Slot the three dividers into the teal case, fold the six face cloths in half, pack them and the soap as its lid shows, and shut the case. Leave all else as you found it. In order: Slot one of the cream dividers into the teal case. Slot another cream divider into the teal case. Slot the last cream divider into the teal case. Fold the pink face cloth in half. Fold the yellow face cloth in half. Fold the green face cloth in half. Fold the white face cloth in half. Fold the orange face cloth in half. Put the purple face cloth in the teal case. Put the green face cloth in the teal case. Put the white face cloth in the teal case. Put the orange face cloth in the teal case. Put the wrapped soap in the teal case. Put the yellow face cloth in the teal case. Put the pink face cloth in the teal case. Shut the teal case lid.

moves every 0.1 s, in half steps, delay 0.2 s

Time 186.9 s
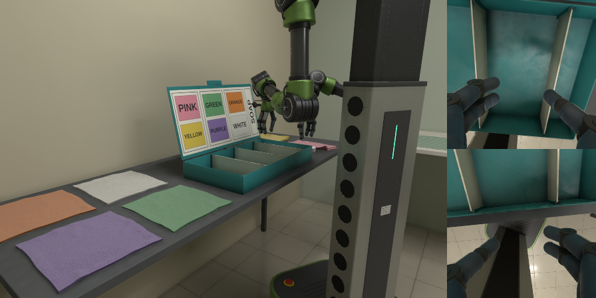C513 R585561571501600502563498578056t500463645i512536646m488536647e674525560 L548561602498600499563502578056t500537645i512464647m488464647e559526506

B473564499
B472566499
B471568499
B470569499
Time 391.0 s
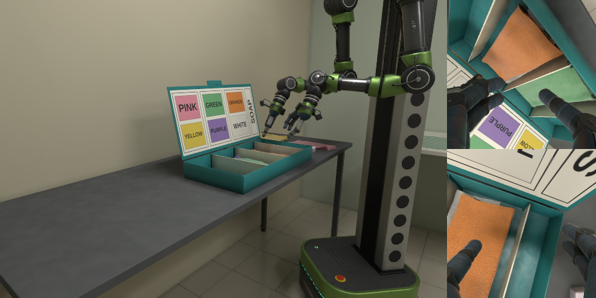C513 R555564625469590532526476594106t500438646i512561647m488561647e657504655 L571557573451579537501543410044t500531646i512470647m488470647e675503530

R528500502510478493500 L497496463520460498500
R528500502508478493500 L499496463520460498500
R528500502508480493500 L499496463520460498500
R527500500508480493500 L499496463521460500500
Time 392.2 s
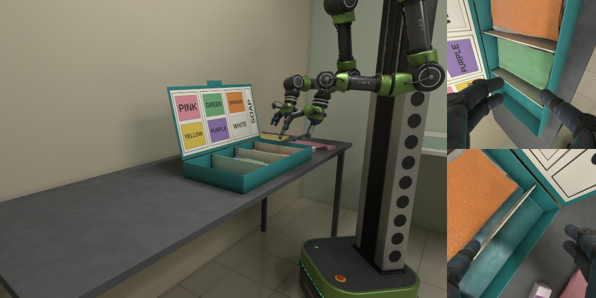C513 R569564625466588533485461591107t500437646i512562646m488562647e663502659 L569555554430569520554569453044t500531646i512470647m488470647e683501534

R522500489507478494500 L502496464518458499500
R521500487505476494500 L502496464518458499500
R523500485505476494500 L502498464518460499500
R523500485505476494500 L504498463520460498500
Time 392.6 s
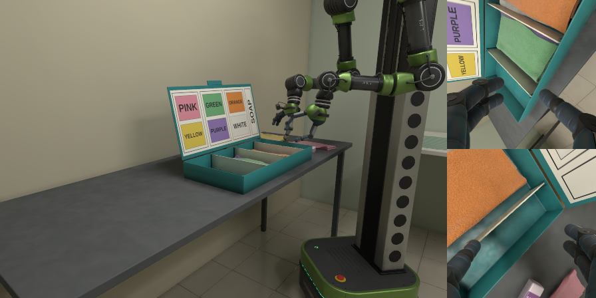C513 R572564623465588531472458586107t500437646i512562646m488562647e663502660 L569555547427568510564573476044t500531646i512470647m488470647e685501537

R522500483504476493500 L504498463518460499500
R522500483504476493500 L504498463518460499500
R522500481504474493500 L502498464518460499500
R523500481505474494500 L502498464518458499500
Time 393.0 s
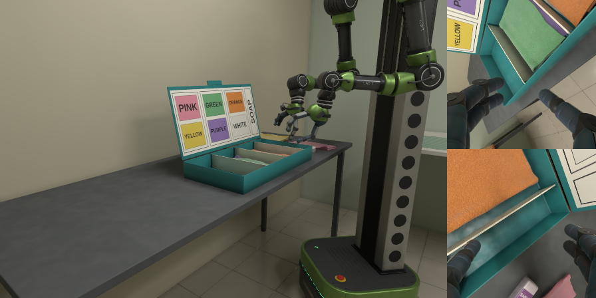C513 R576564620464589528458458580107t500437646i512562646m488562647e663502661 L570555540426568500568574501044t500531646i512470647m488470647e685501539

R523500479503474495500 L502496464518458499500
R523500479503474495500 L504498463518458499500
R523500479503474495500 L504498463520460498500
R523500479503474495500 L504498465520460498500
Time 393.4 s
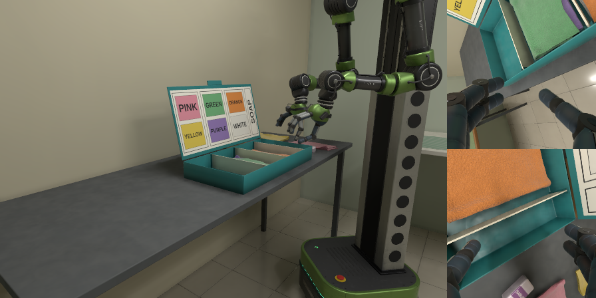C513 R579565616463590525444457571107t500437646i512562646m488562647e662502662 L570554534428569489565572526044t500531646i512470647m488470647e685501542

R524500476503474495500 L504498465518460499500
R524500476502474493500 L504498463518460499500
R524500474503474495500 L504498463518460499500
R524500474503474495500 L504498463520460498500
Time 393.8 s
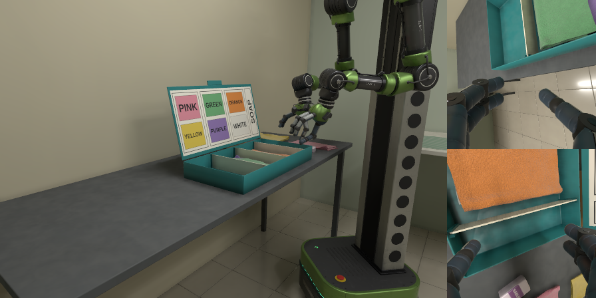C513 R583565612462590520433458561107t500437646i512562646m488562647e661502663 L571554527433571481556566549044t500531646i512470647m488470647e683501545

R523500472503474495500 L504498463520460498500
R523500472502472493500 L506498463520458498500
R523500472502472493500 L506498463520458498500
R523500472503474495500 L506498463520460498500
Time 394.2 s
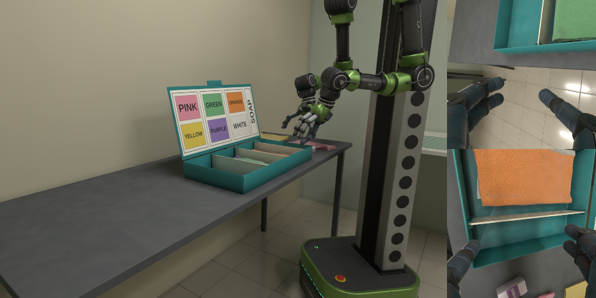C513 R587565607462591516423459548107t500437646i512562646m488562647e659502664 L571554521439575474543559569044t500531646i512470647m488470647e681502547

R523500472503474495500 L506498463520460498500
R523500472503474495500 L506498463520460498500
R523500470501474496500 L506498463520460498500
R523500470501474496500 L504498463520462498500
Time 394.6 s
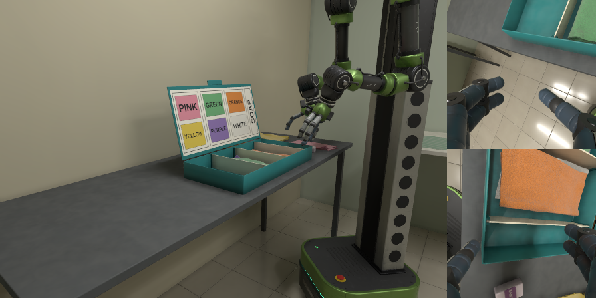C513 R591565602462592511415461534107t500437646i512562646m488562647e657503664 L572554514447579470524548584044t500531646i512470647m488470647e678502548

R522500468501474496500 L506498463522462498500
R522500468502474493500 L506498463522460498500
R522500468502474493500 L506498463522460498500
R522500468503474495500 L506498463522462498500
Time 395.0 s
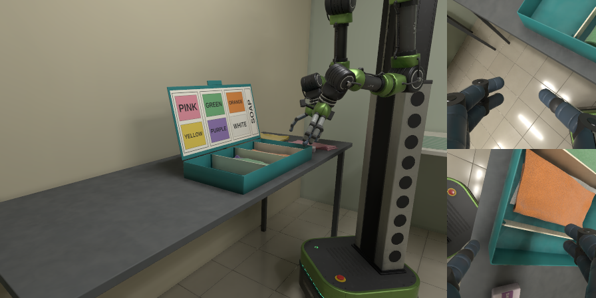C513 R595565596464593506409463520107t500437646i512562646m488562647e654503663 L573554507455584469504536593044t500531646i512470647m488470647e673503549

R519498473501478496500 L505498469518470499500
R513498481501484498500 L506498477514478498500
R508498491 L505498488508486498500
R505500496
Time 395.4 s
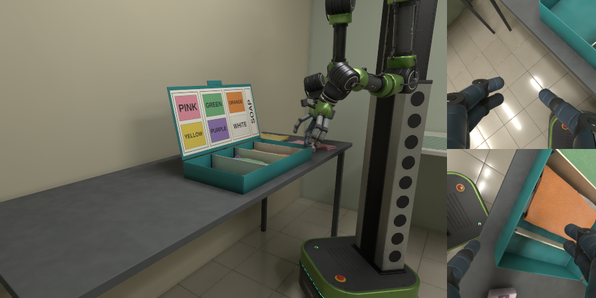C513 R598565591466594503406466507107t500437646i512562646m488562647e651504661 L574554502463588471486525596044t500531646i512470647m488470647e669504549

hold
hold
hold
hold
hold
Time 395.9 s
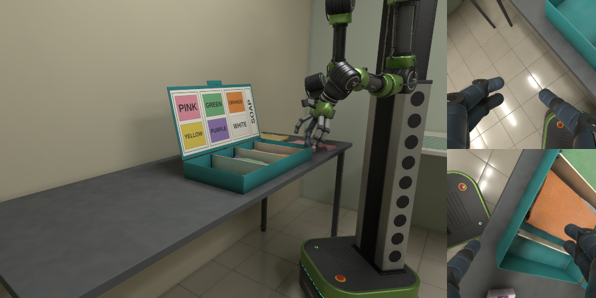C513 R598565591466594502406466506107t500437646i512562646m488562647e651504661 L574554501464589471483524596044t500531646i512470647m488470647e669504548

R501500502
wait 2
B500500497
B500498488
B500495474
B500492461
B500490449
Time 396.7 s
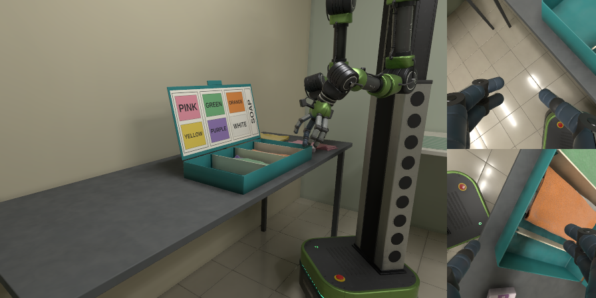C513 R598565594466594504407466509107t500437646i512562646m488562647e653504662 L571554505463589473487524596044t500531646i512470647m488470647e667504549

B499488439
B499487431
B499486427
B499485424
